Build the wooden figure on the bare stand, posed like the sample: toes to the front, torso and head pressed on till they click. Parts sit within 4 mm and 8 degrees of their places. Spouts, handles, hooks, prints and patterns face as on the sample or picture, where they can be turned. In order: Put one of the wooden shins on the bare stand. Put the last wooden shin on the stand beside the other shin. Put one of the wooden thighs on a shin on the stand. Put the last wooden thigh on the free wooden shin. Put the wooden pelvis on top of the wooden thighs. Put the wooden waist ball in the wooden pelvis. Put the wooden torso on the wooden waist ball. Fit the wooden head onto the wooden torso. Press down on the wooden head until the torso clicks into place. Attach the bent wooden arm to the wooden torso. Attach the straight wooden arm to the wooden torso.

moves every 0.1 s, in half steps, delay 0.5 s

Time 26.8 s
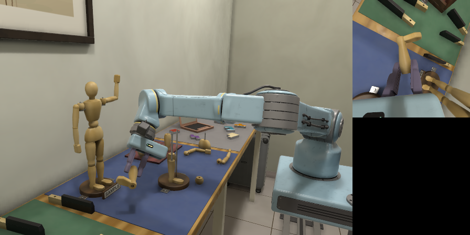C514 R474576406472578443413455481021e561534400

R515464518510474522500
R514464516510474524500
R514464516510472524500
R515464518510472524500
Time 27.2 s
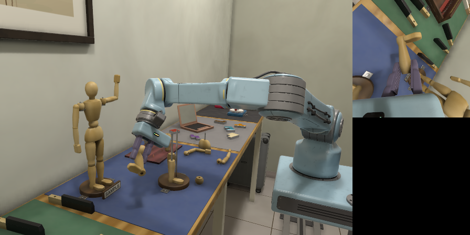C514 R477568410470577444428444461021e564525401

R513464521510474524500
R514466516512474521500
R515466518512474521500e515468512
R515468520510474524500
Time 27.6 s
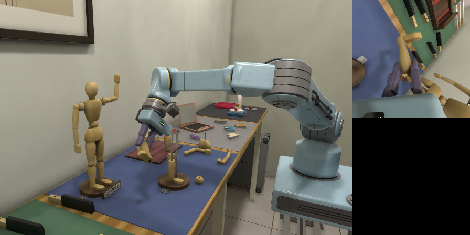C514 R480560414468576444448436443021e567517402

R515472520510474524500
R518474521510474524500
R519478523510474522500
R519482525510474522500
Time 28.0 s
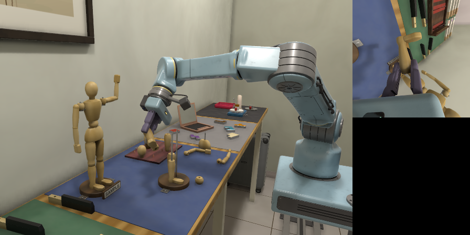C514 R483553418467575443472435429021e570508406

R519484525510472524500
R524488526510472524500e515470520
R524492528510474524500
R523496530510474524500
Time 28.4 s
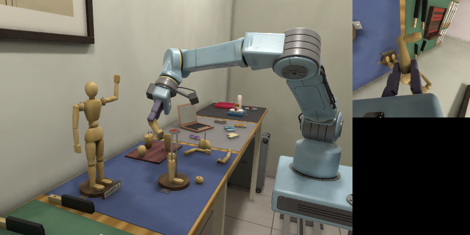C514 R487546423465574443499438421021e574501409

R526498531510474522500
R526500531510474522500
R527500531510474524500
R526502531512474523500
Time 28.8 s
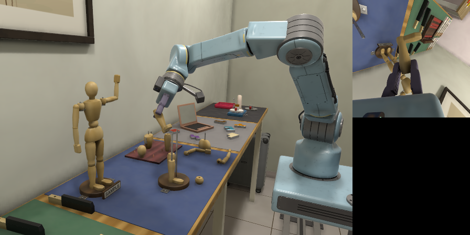C514 R491543428464572441526447419021e577493414

R526502533512472523500e510476530
R526502533510472524500
R527504531510474522500
R527502531510474522500
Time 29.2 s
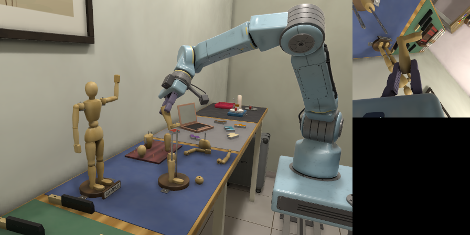C514 R497543435464571439550459423021e580486421

R526502531510474524500
R523502530509476520500
R519502523508480516500
R512502515506488511500
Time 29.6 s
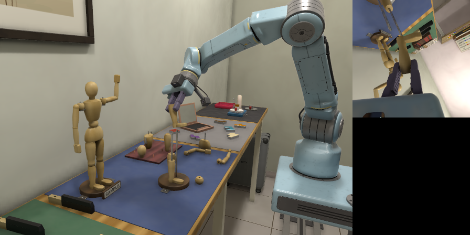C514 R503543442464569438571476433021e583480428

R509500508502494506500
R503500503501498502500e499500498
R501500502501498502500e497502497
hold
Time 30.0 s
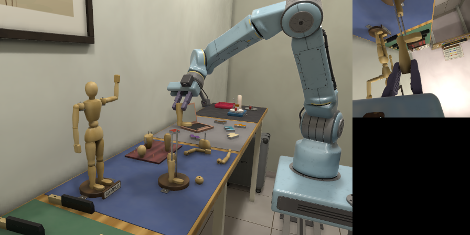C514 R508544448465568436585494447021e586475436

hold
R491498486499500498500
R484500472
R483504468499500498500
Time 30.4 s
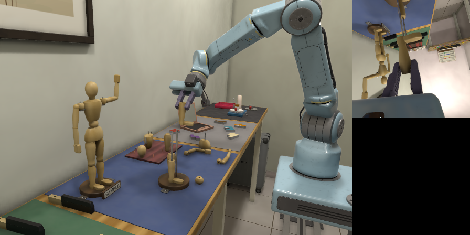C514 R510544450465568435588500452021e586474439

R486506473499500498500
R490510484
R496514493
R500516500e489510493
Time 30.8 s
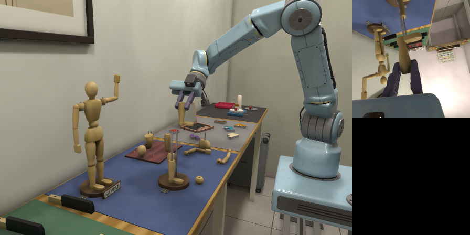C514 R510544450466568435588500453021e586474438

R500514500
R500508500
hold
hold
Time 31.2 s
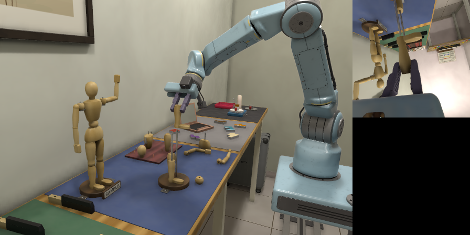C514 R507545444467568435588499453021e584476435

hold
R500520500
R500540500
R500552500
